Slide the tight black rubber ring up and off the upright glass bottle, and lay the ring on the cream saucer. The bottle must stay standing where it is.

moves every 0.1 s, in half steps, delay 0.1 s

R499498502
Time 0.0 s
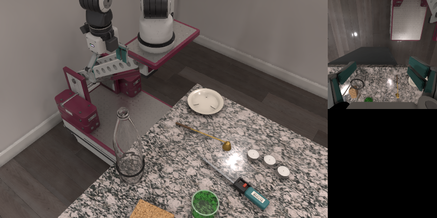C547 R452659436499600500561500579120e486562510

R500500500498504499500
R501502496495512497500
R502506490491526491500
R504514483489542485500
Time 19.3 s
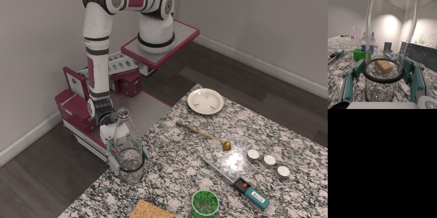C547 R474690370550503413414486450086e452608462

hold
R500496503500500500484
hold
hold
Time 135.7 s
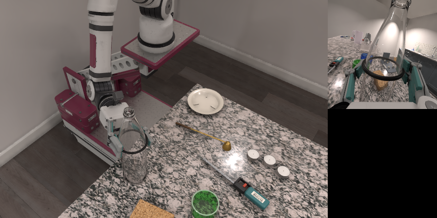C547 R477669371550501413416475451080e458594470

R497500500506500492500
R496500499511500484500
R497498500511500481500
R503496502510500482500
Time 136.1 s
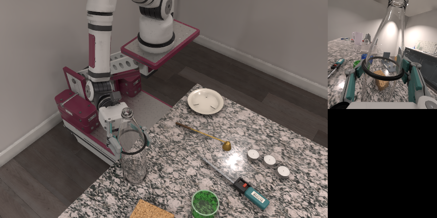C547 R476669370550501414415483450078e457594470

R505492503509500484500
R505492506509500484500
R504494505505500489500
hold
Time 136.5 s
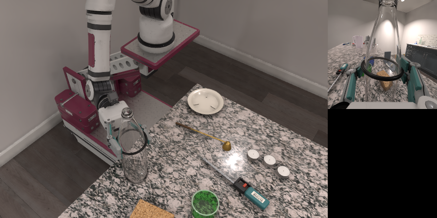C547 R477669371550501414414496450076e456594471

R502496501502500497500
hold
hold
hold
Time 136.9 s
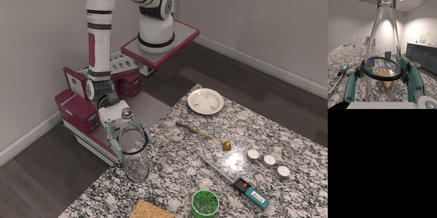C547 R477668371550501414414498450076e456594471

R502496504501500498504
hold
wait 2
R500498503500500500500
R500498503497500505500
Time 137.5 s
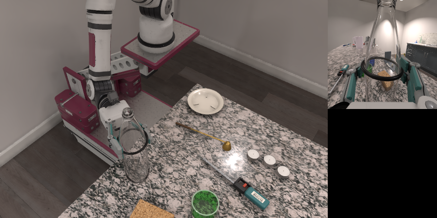C547 R477668371550501414414497450076e456594471

R499498502495500507500
R491498499
R490498498
R486498495
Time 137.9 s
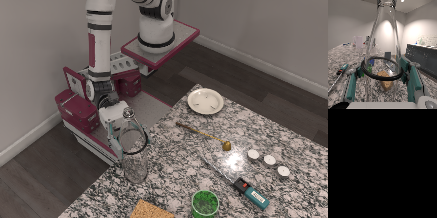C547 R477669370550501414414494450076e456594471

R487498494
R487498494
R491498499
R494498501
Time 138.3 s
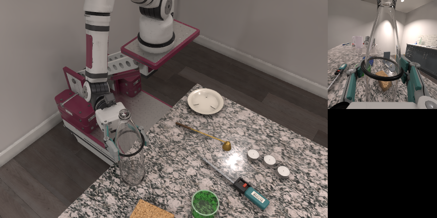C547 R475669369551501414414495449076e455595470

R497498500500500503510
hold
R499498502499500502500
hold
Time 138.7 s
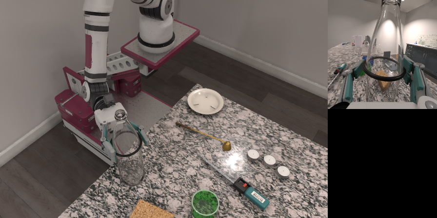C547 R474669369551501414414494449086e455595470

hold
R500496503
hold
hold
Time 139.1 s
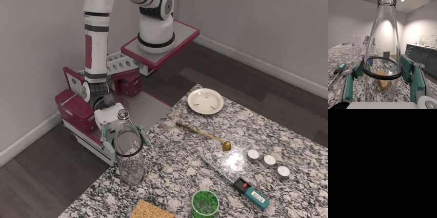C547 R474669369550501414414494450086e455595470

hold
hold
hold
hold
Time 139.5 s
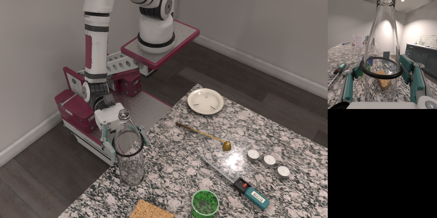C547 R474669369550501414414494450086e455595470

R505494506
R510492507499500502500
R508492506493500510500
R505494503489500519500
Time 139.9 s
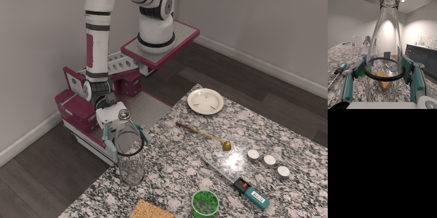C547 R475668369550501414414492450086e456595470

R500494503491500516500
R500494503494500508500
hold
hold
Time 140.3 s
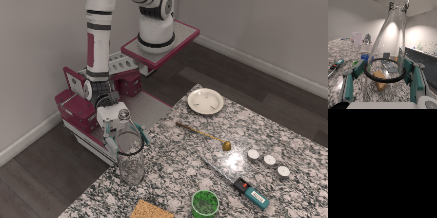C547 R475668370550501414415481450086e457594470

R502496501500500500489
hold
hold
R500498503
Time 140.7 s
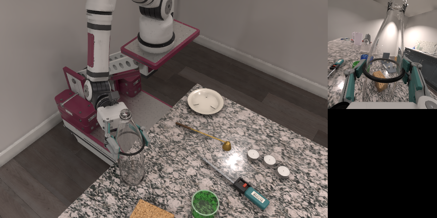C547 R476668369550501414415481451080e457594470

hold
hold
R500498503500500500505
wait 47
R500498503501500498500
R500500503502500497500
R499500502507500490500
R500498500510500485500
R500496503510500482500
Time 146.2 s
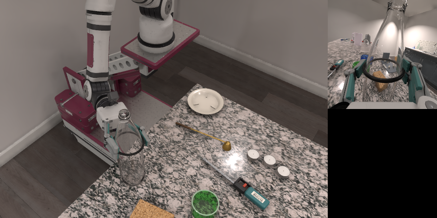C547 R475668369550501414415483450080e457594470

R502494504510500482500
R502492504510500482504
R502492504510500485500
R502492504
